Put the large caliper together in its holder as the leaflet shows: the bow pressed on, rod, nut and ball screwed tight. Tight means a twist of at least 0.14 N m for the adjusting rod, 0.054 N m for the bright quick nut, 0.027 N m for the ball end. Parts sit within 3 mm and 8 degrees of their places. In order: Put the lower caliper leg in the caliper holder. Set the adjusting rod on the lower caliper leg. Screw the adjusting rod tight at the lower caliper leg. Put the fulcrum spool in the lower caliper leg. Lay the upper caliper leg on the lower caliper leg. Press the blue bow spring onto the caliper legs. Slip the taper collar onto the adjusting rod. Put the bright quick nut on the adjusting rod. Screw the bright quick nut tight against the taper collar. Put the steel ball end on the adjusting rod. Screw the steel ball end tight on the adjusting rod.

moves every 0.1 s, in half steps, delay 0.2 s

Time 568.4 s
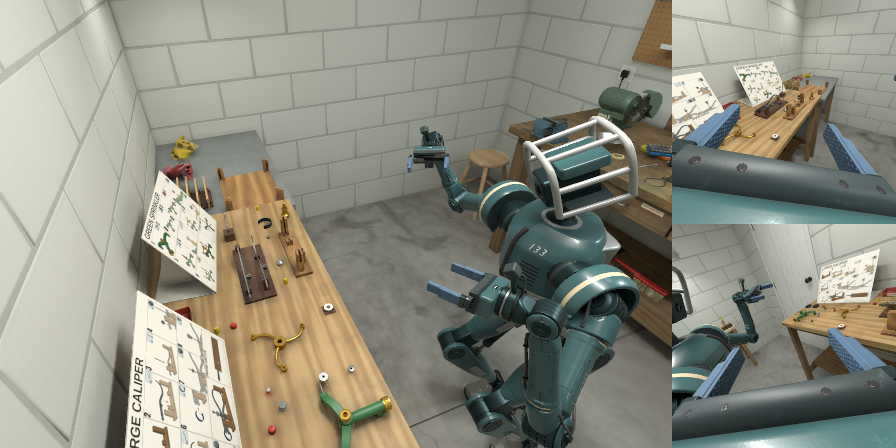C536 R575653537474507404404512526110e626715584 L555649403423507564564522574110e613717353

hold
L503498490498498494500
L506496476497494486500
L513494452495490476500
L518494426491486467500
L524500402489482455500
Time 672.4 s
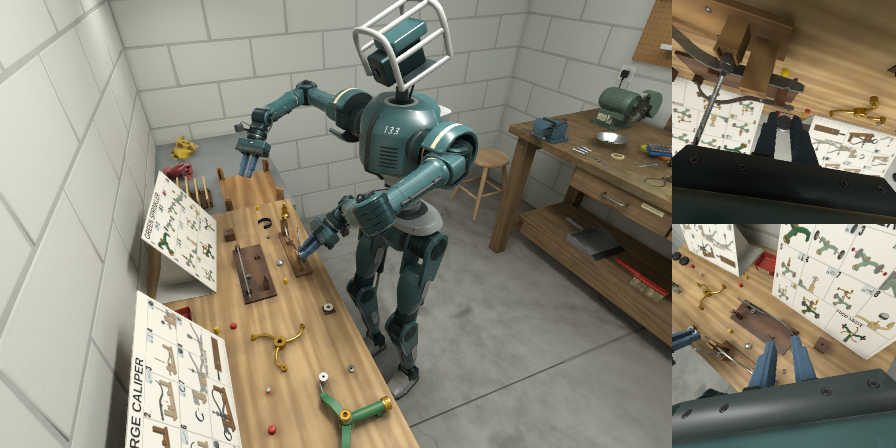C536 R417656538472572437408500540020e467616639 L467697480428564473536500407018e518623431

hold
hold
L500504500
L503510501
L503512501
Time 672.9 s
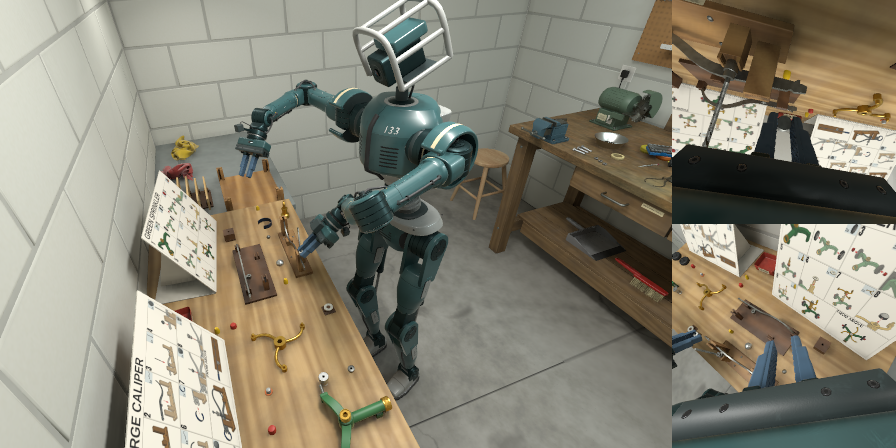C536 R417656538472572437408500540020e467616639 L467697480428564473536500407018e518624431

L502512499501500502500
L502510499e494496507
L502510499e491492510
L501510502e489490511
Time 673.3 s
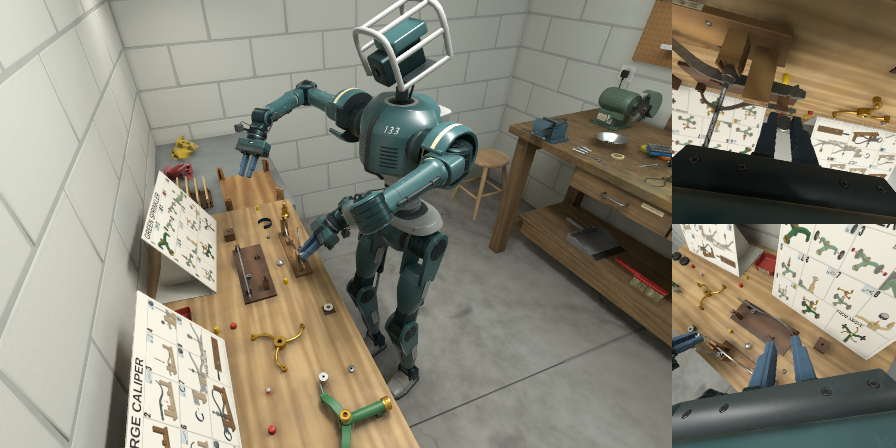C536 R417656538472572437408500540020e467616639 L468699480428564473536501407018e517625432

L501512502e490490508
L500512500e491494510
L500512500e491494510
L500512500e491494510
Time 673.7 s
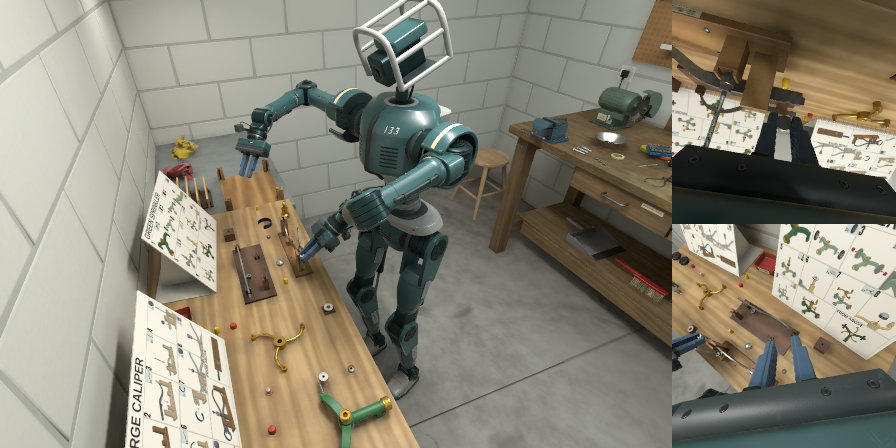C536 R417656538472572437408500540020e467616639 L468702480428564473536501407018e515623434

L502510499e493496509
L500512500e493498509
L500512500e492498512
L500512500e492498512
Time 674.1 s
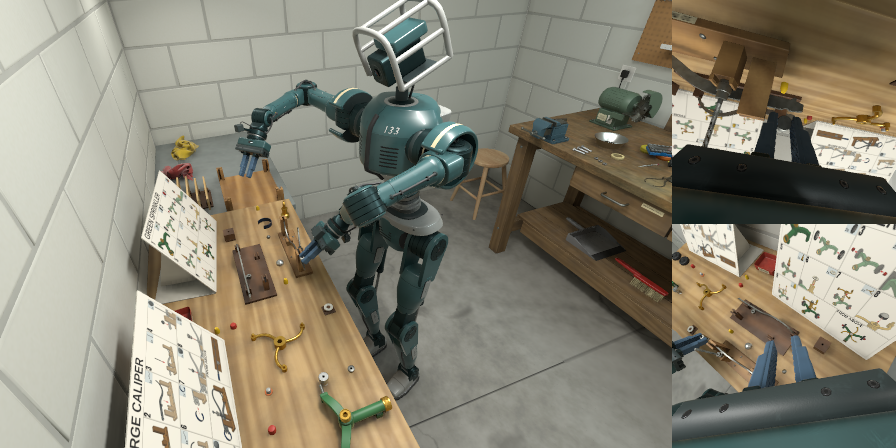C536 R417656538472572437408500540020e467616639 L468704480428564473536501407018e514622436

L500510500e493496509
L500510500e492496512
L500510500e493496509
L500500500e503504497
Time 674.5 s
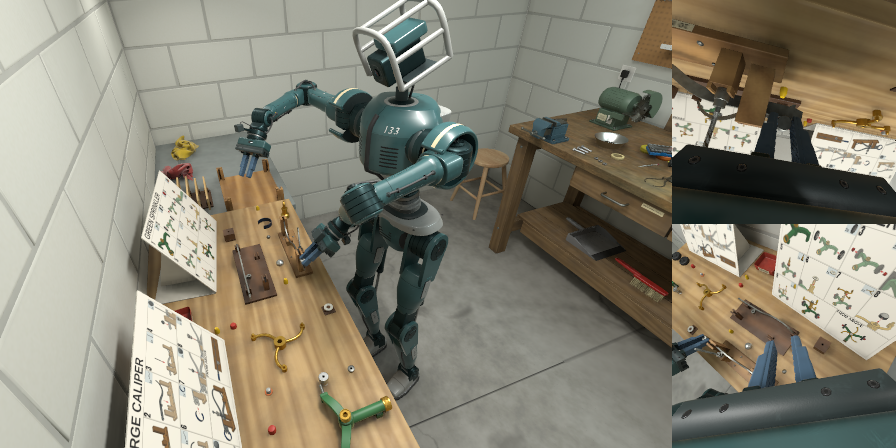C536 R417656538472572437408500540020e467616639 L468706480428564473536501407018e512622439

Le504504494
hold
hold
hold
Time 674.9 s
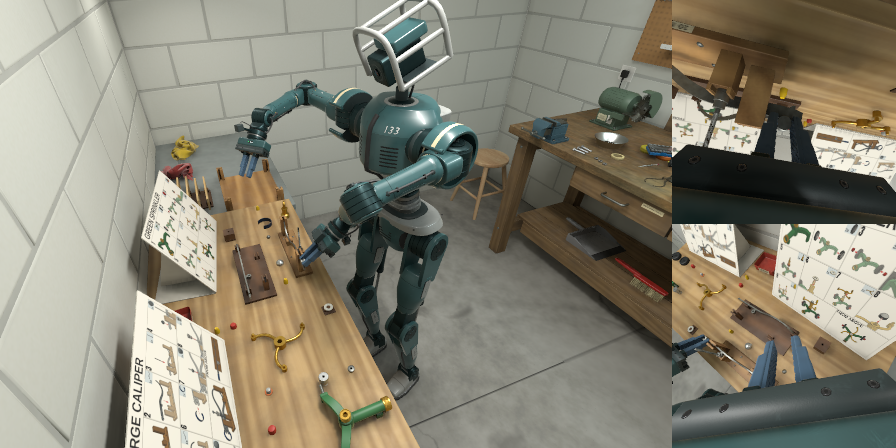C536 R417656538472572437408500540020e467616639 L468706480428564473536501407018e512622438

hold
L500500500500500500515
L502498499500500500505e497492503
L510490503
L516480507
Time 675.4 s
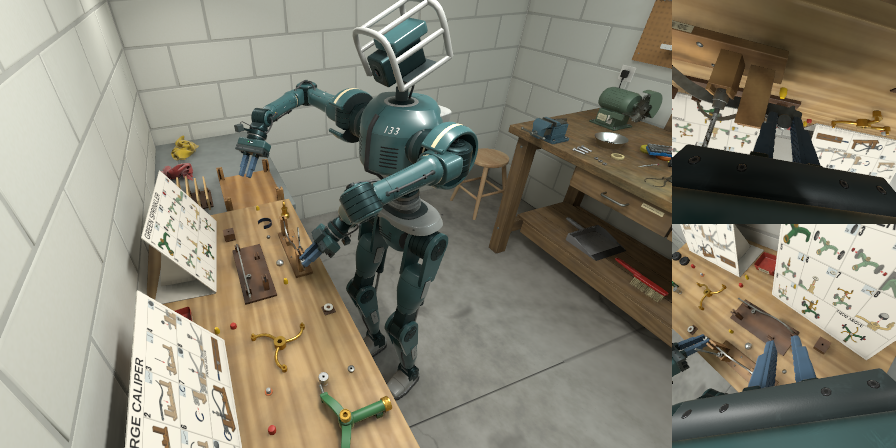C536 R417656538472572437408500540020e467616639 L468706480428564473536501407023e512621439

L520470507
L520464507
L519468505
L515476505
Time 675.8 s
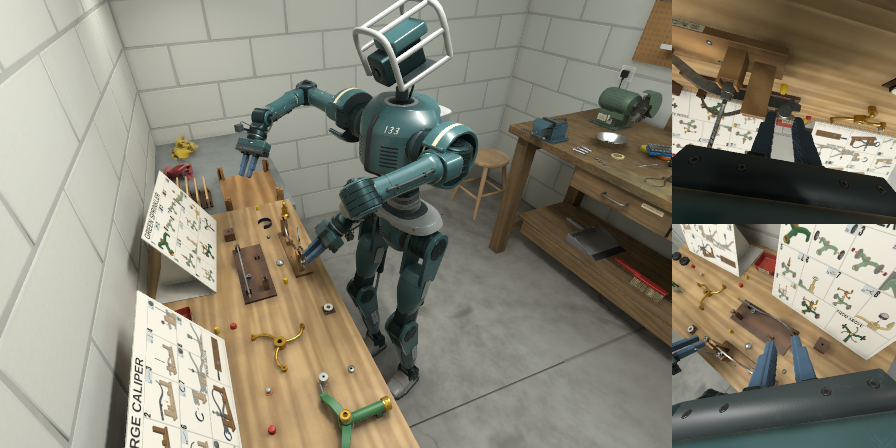C536 R417656538472572437408500540020e467616639 L472700481428564473536501407023e512618438

L508486503
hold
L500500500
hold
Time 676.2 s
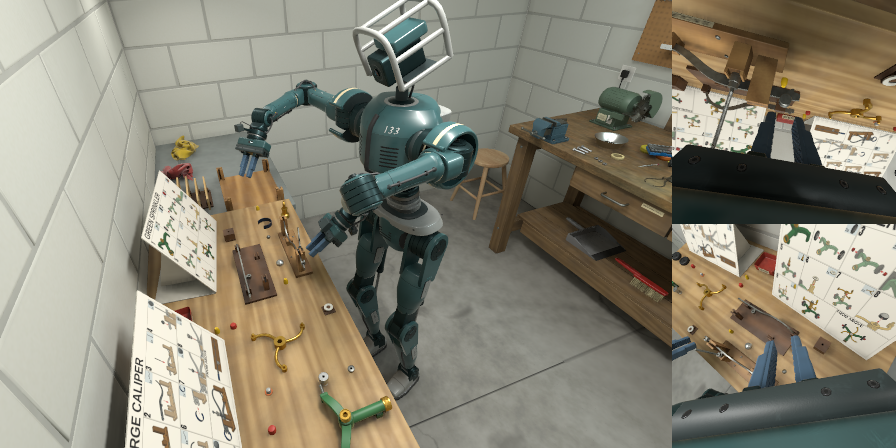C536 R417656538472572437408500540020e467616639 L474697482428564473536501407023e512616438

R501502497 L499498498503500501500
R500508483504492500500 L500490485510494504500
R498516462506484500530 L502480467520484507500
R496530437511476500500 L503468443534474510500
R496544420514468499500 L505456425546464514500
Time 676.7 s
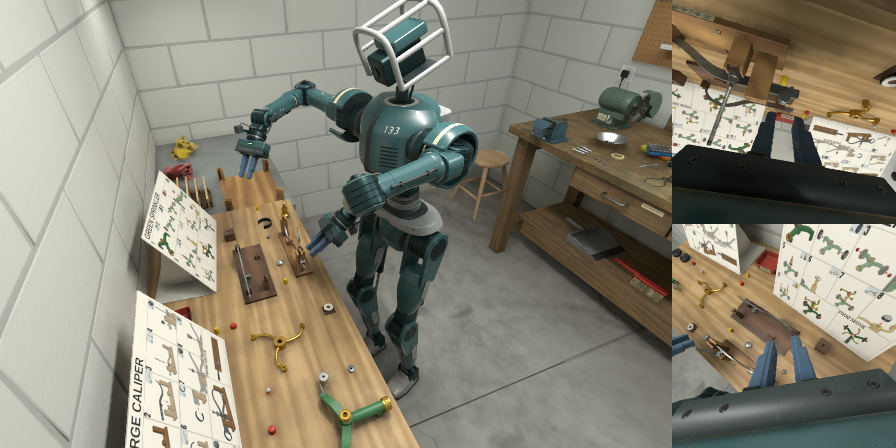C536 R417657534475574437406499535023e463616636 L474695479428564474540508409023e516615433

R497560405515460500500 L508446406560454517500e619470399
R494572399515456500500 L514440395569446518500e648468401
R496584398513456499500 L523436390575440520500e670478413
R496590403511458500500 L529438389576438519500
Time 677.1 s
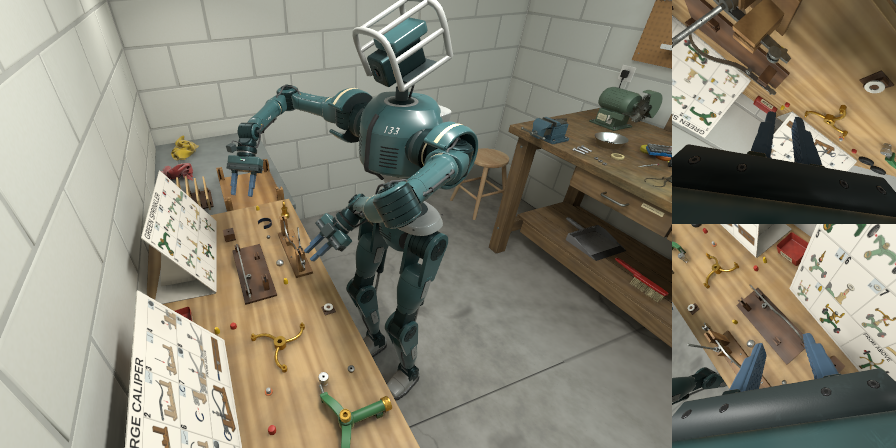C536 R416669516492580441400497509050e445617618 L476684461428566477562546437023e539609414

R496596409508458499500 L536440391578434518500
R495594416506462500500 L542444395580432518500
R496586431504468499500 L550448398582432517500e669502502
R497574443504474499500 L557452400581432515500e658506519
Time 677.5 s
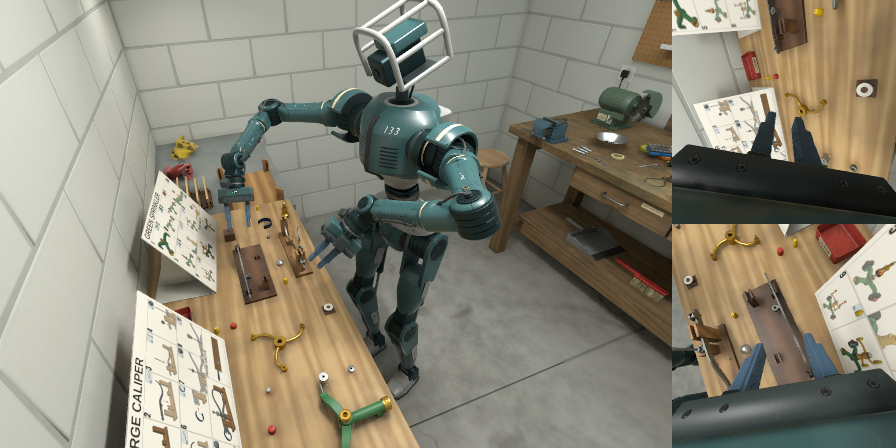C536 R415688496511584447402499479050e434624594 L483672439429568482569573504023e576609404

R497554460502482499500 L566454407581430513500
R499536475500488500500 L571460414580430511500
R498516490 L578464420580430511500
L581470427576432508500
